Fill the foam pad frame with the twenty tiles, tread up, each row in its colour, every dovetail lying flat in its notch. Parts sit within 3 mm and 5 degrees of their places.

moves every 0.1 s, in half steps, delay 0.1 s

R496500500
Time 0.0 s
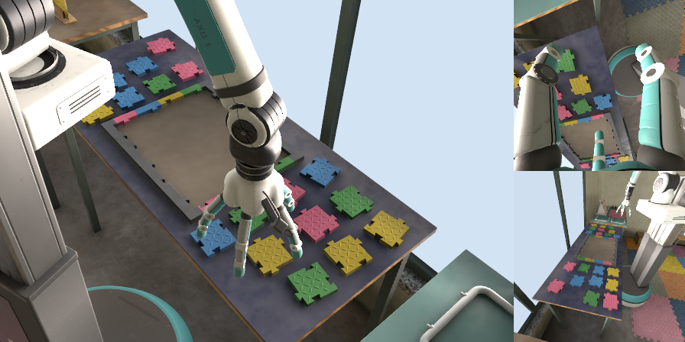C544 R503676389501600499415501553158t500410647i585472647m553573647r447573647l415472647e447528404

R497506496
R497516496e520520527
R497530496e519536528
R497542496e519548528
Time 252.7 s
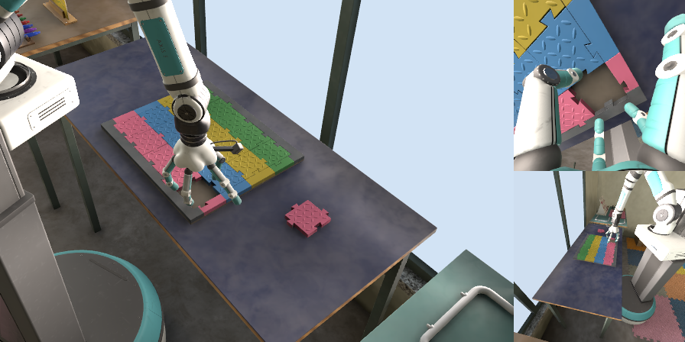C544 R470725463500600500423500436090t500447647i613464629m532543647r469543646l387463629e427567459

R513478493502490501500t500491500m505507500r495507500
R539480487502474501500t500493500
R565484481500454500500
R594490474500436500500
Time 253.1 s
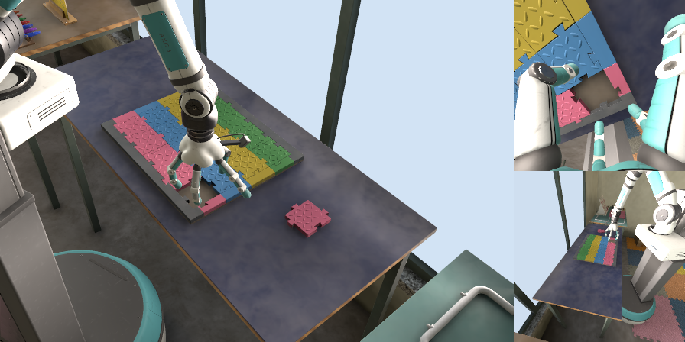C544 R476720461500600500432500426106t500439647i613464629m536549647r464549646l387463629e425566458

R612496470502424501500
R623500467502416501500
R626504467501414498500
R626506467501414498500
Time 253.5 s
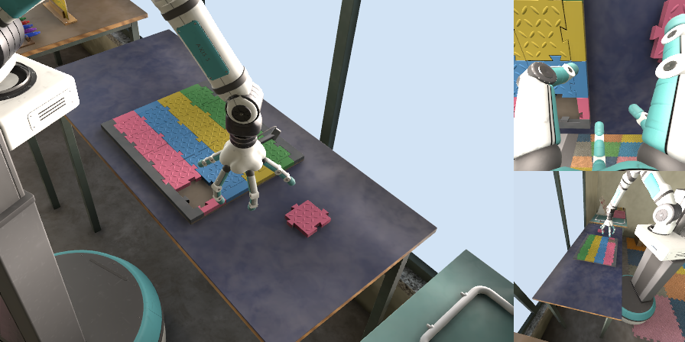C544 R501719455499600500484500401107t500438647i613464629m536550647r464550646l387463629e433574455

R625510468501416498500
R617514471499420497500
R604516473499428497500
R581516478501444498500
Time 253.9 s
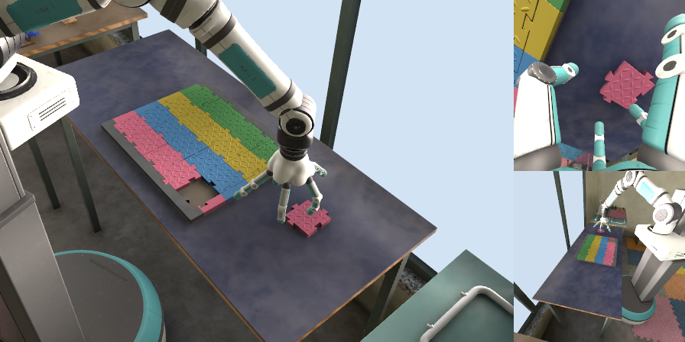C544 R527722449499600500543500410107t500438647i613464629m536550647r464550646l387463629e444591453

R555516483501460498500
R529512489499476497500
R510508494499490497500
R501506498
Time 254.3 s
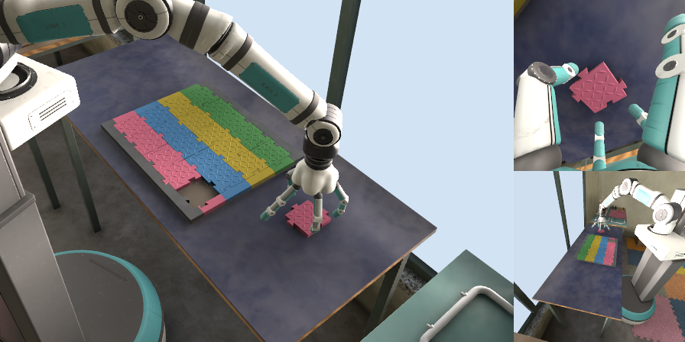C544 R539725446499600500565500424107t500438647i613464629m536550647r464550646l387463629e450605451

R498506499
R496504498
hold
hold
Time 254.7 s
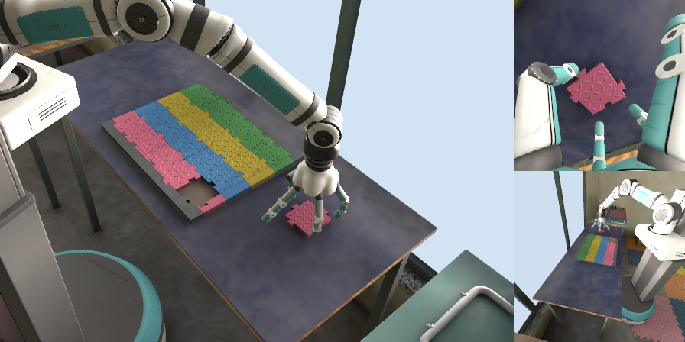C544 R539726446500600500565500424107t500438647i613464629m536550647r464550646l387463629e450606451

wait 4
R494502499
hold
R496500500
hold
hold
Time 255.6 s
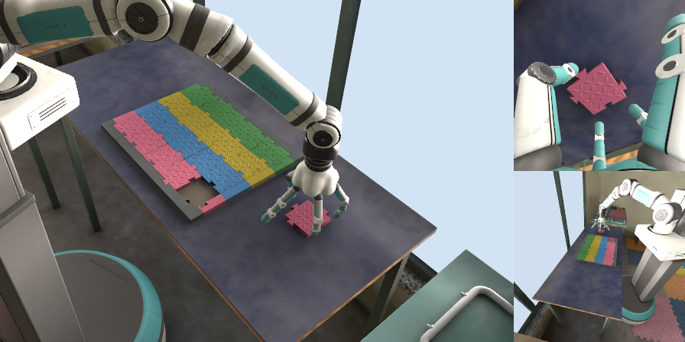C544 R539726446500600500565500424107t500438647i613464629m536550647r464550646l387463629e450606451

R495506497
R493514496
R493522496
R495524497t500502500m499499500r501498500
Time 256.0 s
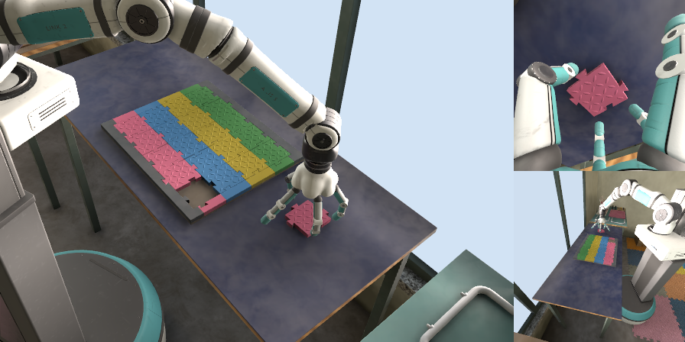C544 R539728446500600500565500424107t500438647i613464629m536550647r464550646l387463629e450607451

R494520499t500505500m497496500r503496500
R494514499t500505500
Rt500505500m497496500r503496500
R496502498t500501500m499500500r501500500
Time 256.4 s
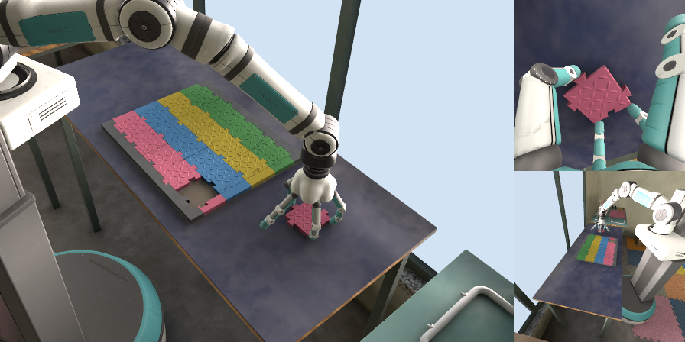C544 R538732446500600500565500424099t500443647i613464629m534547647r466547646l387463629e451610451

Rt500502500i498500502m499498500r502498500l501500501
Ri497501503l502501502
Rt500502500m499498500l503501503
R496498500t500503500i495502504m498498500r501498500
R496490500
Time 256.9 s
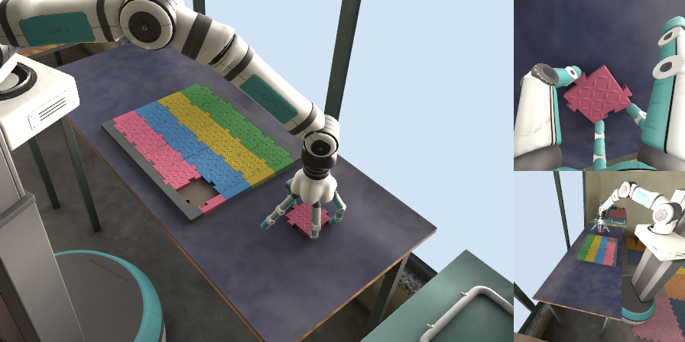C544 R538732446500600500565500424097t500444647i610464631m533546647r467546646l389464631e451610451

R496478500i496501503r501498500l501500501
R492464498502502501500
R484454500502506501500m499498500
R465454506500522500500r502498500
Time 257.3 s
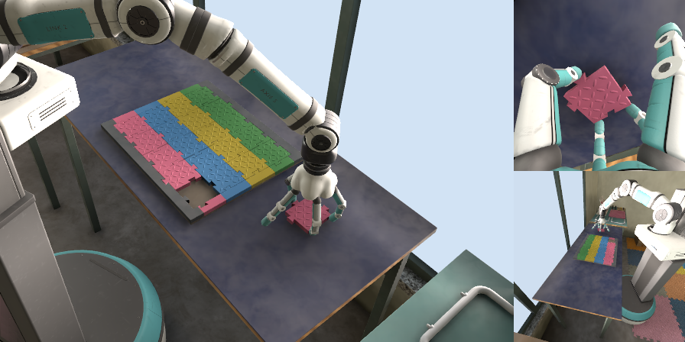C544 R538728446500600500565500424096t500445647i606465634m533545647r467545646l391464632e450606451

R438462514500540500500
R411478520500556500500
R393490523500570500500
R378498526502580501500
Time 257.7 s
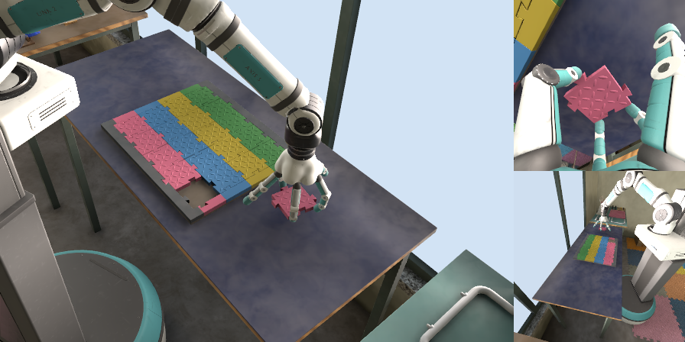C544 R526719449500600500542500409095t500445647i606466635m533545647r468545646l391464633e444590452

R370500529502584501500
R366506531502586501500
R366510531502588501500
R371514527501584503500
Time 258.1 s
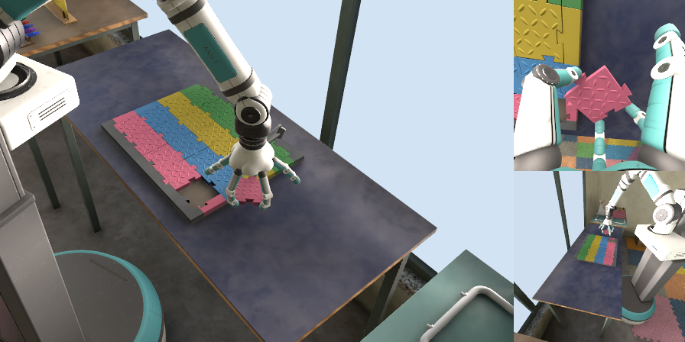C544 R500719456501600500481500402094t500445647i606466635m532545647r468545647l391464633e433574455

R379516525501578503500t500503500r500497500
R404518520502562501500m499498500
R433518513502544501500
R462514507502526501500r501498500
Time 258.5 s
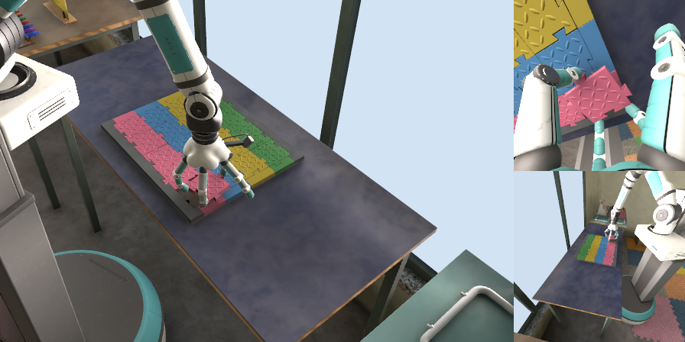C544 R475722462501600500431500427093t500446647i606466635m532544647r468544647l391464633e427567458

R481510501502512501500r502498500
R494508499
R496510498
hold
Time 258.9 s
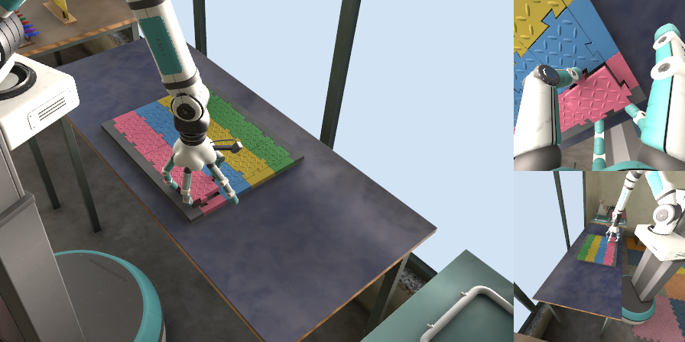C544 R470724463500600500423500437092t500446647i606466635m532544647r468544647l391464633e427567459

R499504497
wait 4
Rt500503500m498498500
R498502495
hold
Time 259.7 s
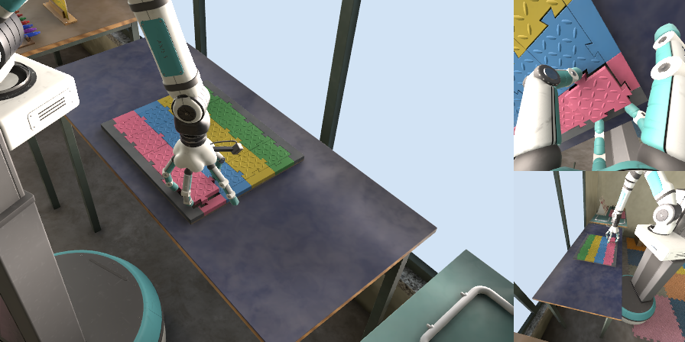C544 R470725463500600500423500436092t500446647i606466635m532544647r468544647l391464633e427567459

Ri501500500m499499500
Rt500501500i501500499
Ri502500499l499500499
Ri502499498
R497504496504502500500r501499500
R497506494507504499500t500501499i502499499l498499498
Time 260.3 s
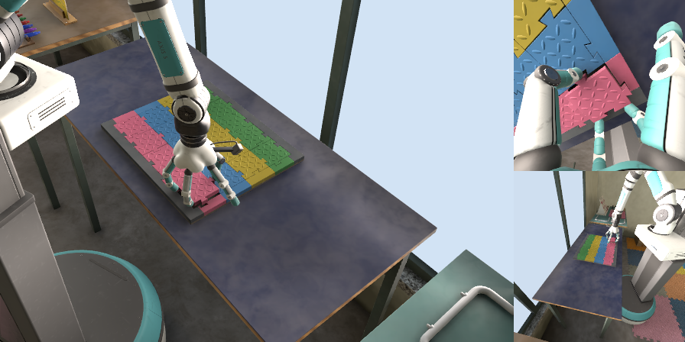C544 R470725463500600500423500436091t500447647i608465634m531543647r468544647l391465633e427567459

Rm500500499l497499497
R496504495
Ri501500499
Rt500502500m499499500r501498500
